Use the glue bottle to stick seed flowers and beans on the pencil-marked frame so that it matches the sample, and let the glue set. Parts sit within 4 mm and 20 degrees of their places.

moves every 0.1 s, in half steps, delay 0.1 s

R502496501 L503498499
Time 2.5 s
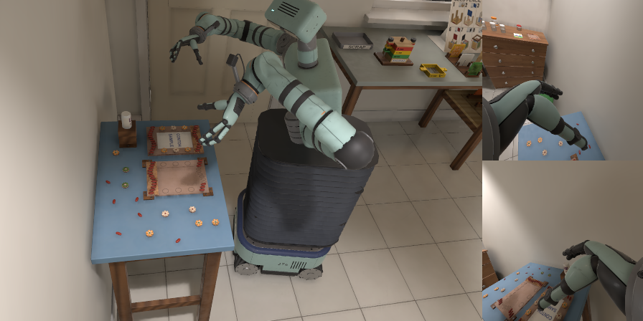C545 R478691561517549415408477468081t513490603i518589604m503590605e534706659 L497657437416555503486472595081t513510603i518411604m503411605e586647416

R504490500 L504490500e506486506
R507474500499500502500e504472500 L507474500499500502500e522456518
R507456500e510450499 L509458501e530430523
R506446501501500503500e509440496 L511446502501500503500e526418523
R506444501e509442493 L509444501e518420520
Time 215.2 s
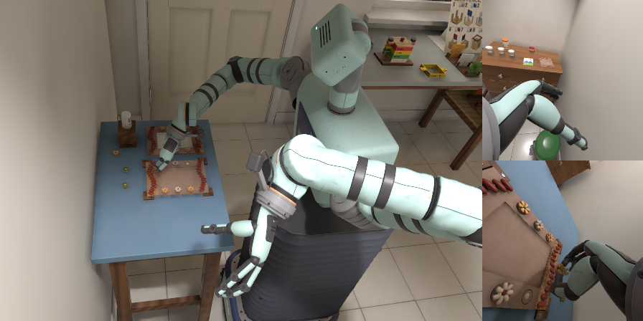C545 R464743482461591508477499403009t514524590i515554591m506537556e526691561 L508634331417555488468472591081t513510603i518411604m503411605e607605339

R502518548500504498500
R501516528m500500501
R501514512502502498500
R502506504
R502500500
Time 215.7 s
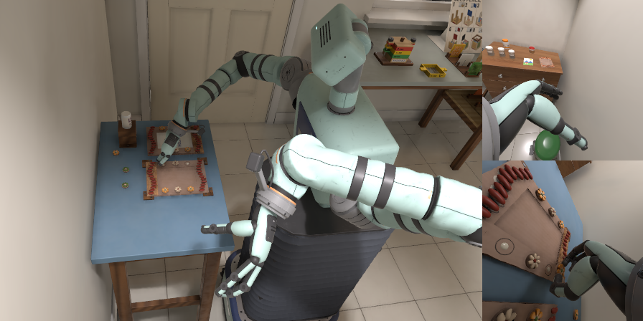C545 R464748489462592509475500403010t514523591i515554591m506537557e529690564 L507634331417555488468472591081t513510603i518411604m503411605e607605339

hold
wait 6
R502502498
R502506500
R502512500
R504518500
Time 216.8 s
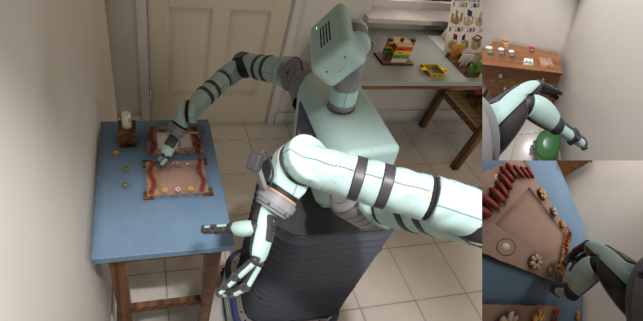C545 R464749489462592510475500403010t514523591i515554591m506537557e529690564 L508634331417555488468472591081t513510603i518411604m503411605e607605339

R504516500
R502510502
Rt500501500i500499500
R502498500t500499500i500501500
Rt500498500
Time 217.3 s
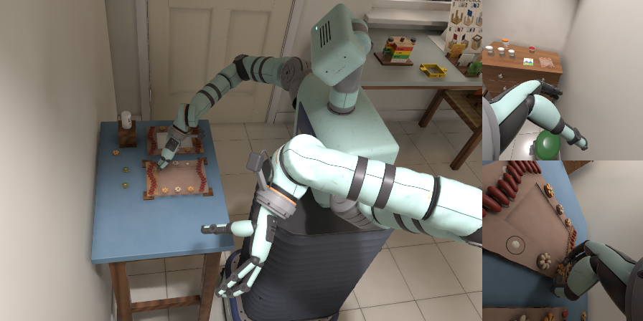C545 R465752489462592510475500403010t514523591i515554592m506537557e529692563 L508634331417555488468472591081t513510603i518411604m503411605e607605339

Rt500497500i500502500
Rt500497500i500503500
Rt499496500i499505500
Rt499496500i499505500
hold
Rt500499500i500501500
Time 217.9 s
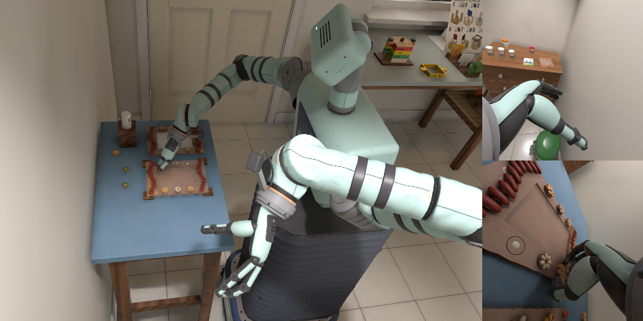C545 R465753489462592510475500403018t513518590i514560591m506537557e529693563 L507634331417555488468472591081t513510603i518411604m503411605e607605339

Ri500499500
hold
Rt500501500
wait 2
R500490500t500498500i499503500m500500502
R498480502m500500504
R490470503498506500500m500500504
R478462505498512500500i500501500
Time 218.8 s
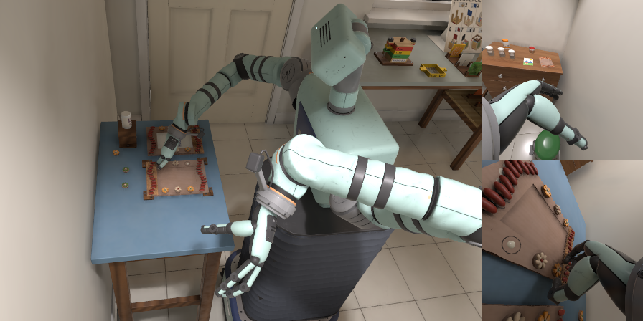C545 R463749490463592510473499404021t513516590i514562591m506537560e529691563 L507634331417555488468472591081t513510603i518411604m503411605e607605339

R467464508500518502500m500500502
R455472511502524502500
R445478513500532500500
R437484515500536502500
R435490516500536502500
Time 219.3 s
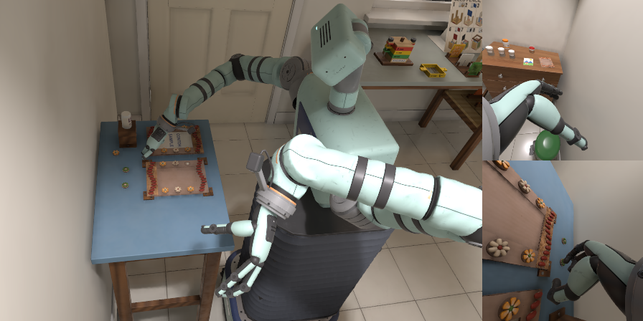C545 R450743493466592519450499413021t513516590i514562591m506537562e524692559 L507634331417555488468472591081t513510603i518411604m503411605e607605339

R435494516502536502500
R433496516502536502500
R433498516502536502500
R439502515502534502500
R445504515502532504500
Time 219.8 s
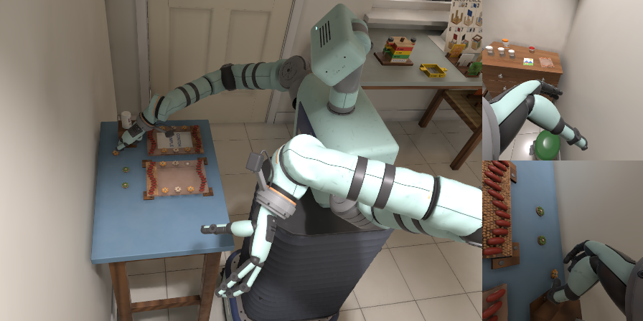C545 R432743497474592530424500435021t513516590i514562591m506537562e515696547 L507634331417555488468472591081t513510603i518411604m503411605e607605339

R455506511500526504500
R465508508500520502500
R478510505502512502500
R490508501502506502500
R498504502
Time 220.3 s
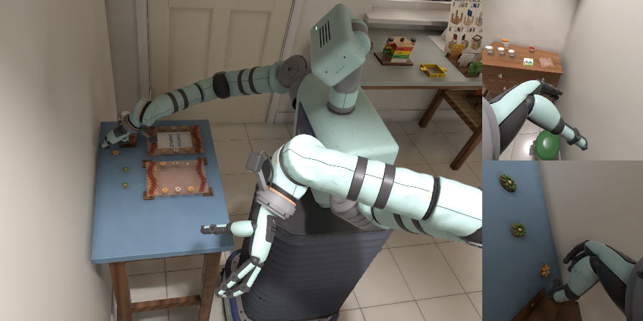C545 R423746499479591535415500448021t513516590i514562591m506537562e511698539 L507634331417555488468472591081t513510603i518411604m503411605e607605339

hold
hold
R502498500
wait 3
R502500502
R502506502
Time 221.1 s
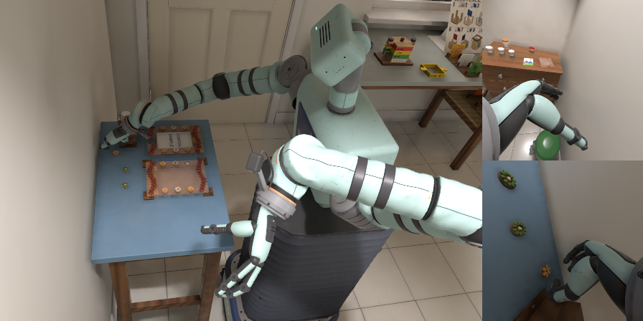C545 R423746499478591535414500448021t513516590i514562591m506537562e511698539 L507634331417555488468472591081t513510603i518411604m503411605e607605339

R502514502
R504522502500502500500
R504524502
R502522500
R502516500
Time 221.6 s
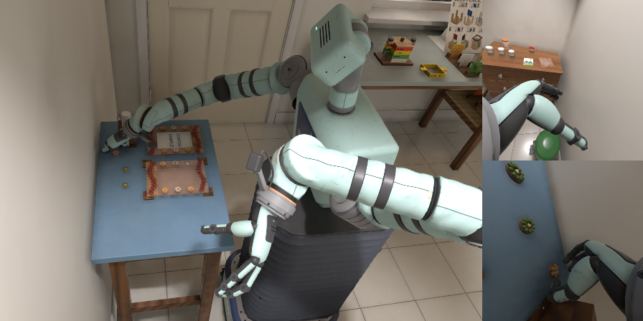C545 R423752499479591536414500449021t513516590i514562591m506537562e512701537 L507634331417555488468472591081t513510603i518411604m503411605e607605339

R502508500
hold
hold
Rt500503500i500498500
Rt501505500i501495500
hold
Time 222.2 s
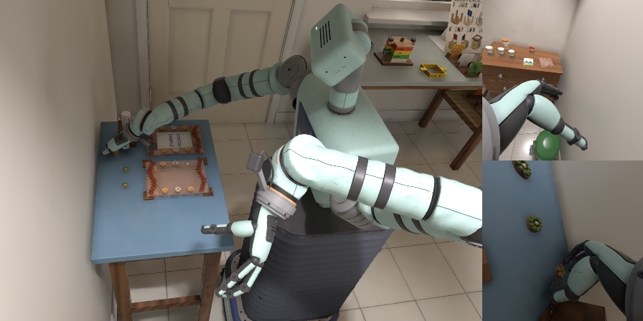C545 R423754499479591535414500449020t513517590i514562591m506537562e512701537 L508634331417555488468472591081t513510603i518411604m503411605e607605339

R502498502i501496500
Rt500502500i500496501
Rt500502500i500496501
Rt500502500i500496501
Rt501503500i501495500
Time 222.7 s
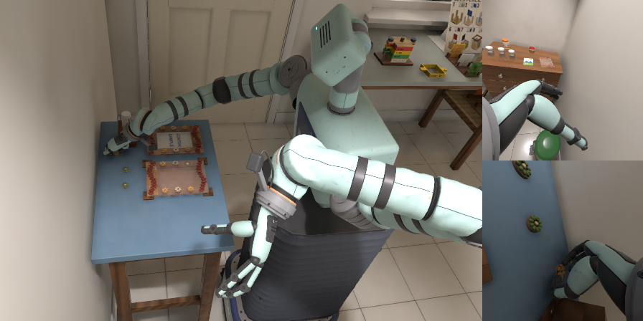C545 R423754499479591535414500449012t514521591i514556591m506537562e512701537 L508634331417555488468472591081t513510603i518411604m503411605e607605339

Rt501504500i501495500
Rt500500499i500498499
Rt500502499i500498499m500500497
hold
Rt500504499i500497499
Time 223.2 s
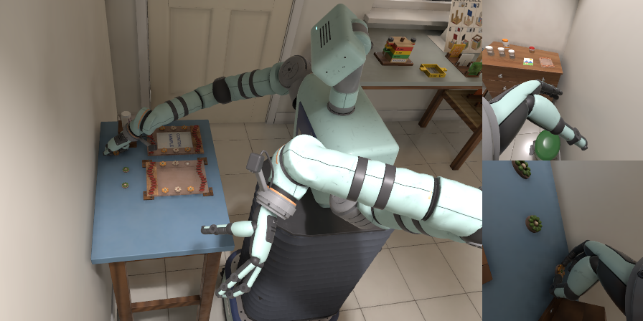C545 R423754499479591535414500449009t514523590i515553591m506537560e512701537 L508634331417555488468472591081t513510603i518411604m503411605e607605339

Rt500503499m500500497
Ri501496499
Rm500500497
R502492502
R504482502
R514466498500498500500t500502499i500497499
R526456497500496500500t500501499
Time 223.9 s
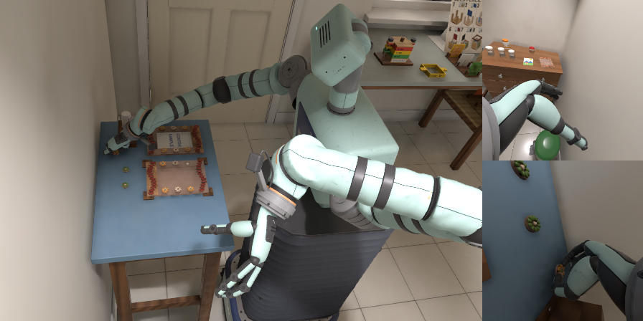C545 R424752499479591535414500449009t514524591i515553592m506537556e513701539 L507634331417555488468472591081t513510603i518411604m503411605e607605339

R548456496500492500500m500500501
R572460493500488500500
R590468493500486500500
R602478490500484498500
R605488489500484498500t500502499
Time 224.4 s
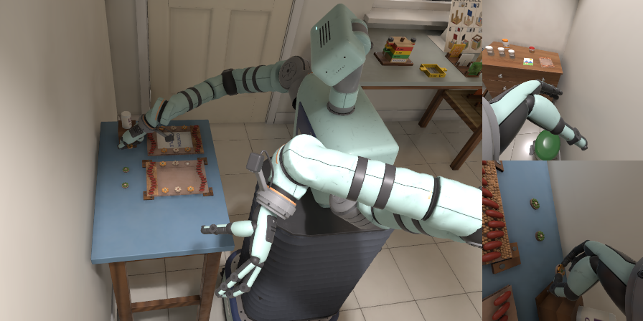C545 R441742498475591533420499440009t514524590i515553592m506537557e523699553 L508634331417555488468472591081t513510603i518411604m503411605e607605339

R607494489500484498500i501496498m500500499
R607498489500482498500
R607504489500482498500
R602508490500484498500
R591510489500486498500
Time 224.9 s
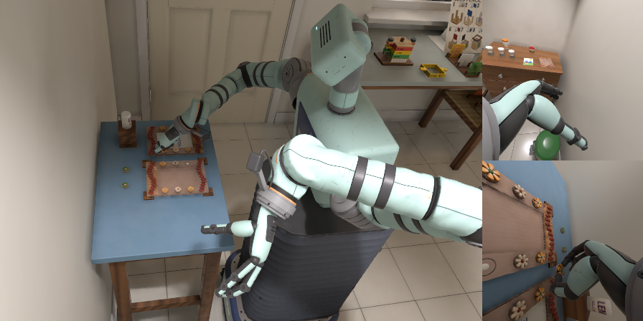C545 R470741495470591529431500428009t515524590i515553592m506537556e538698564 L508634331417555488468472591081t513510603i518411604m503411605e607605339

R573516491500488498500
R556520495500492498500
R534518498500496500500i500497499
R514514498500498500500
R506506499m500500501
